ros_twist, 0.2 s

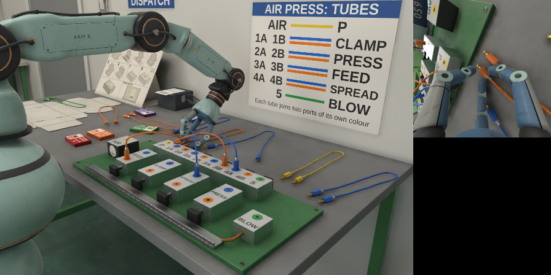R 472 -137 11, -66 22 -72, 68 -22 -70, 27, tips 0 -21 147, 19 10 146, -19 11 147. Base. Camera -382 -778 406, 78 52 -34, 55 -83 0

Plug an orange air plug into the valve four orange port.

twist: {linear: {x: -0.009, y: 0.006, z: -0.039}, angular: {x: -0.01, y: 0.00, z: -0.01}}
gripper: {position: 0.027}
thumb: {thumb_x: 0.000, thumb_y: 0.000, thumb_z: 0.000}
index: {index_x: 0.000, index_y: 0.000, index_z: 0.000}
middle: {middle_x: 0.000, middle_y: 0.000, middle_z: 0.000}
cmd_vel: {linear: {x: 0.000, y: 0.000}, angular: {z: 0.00}}
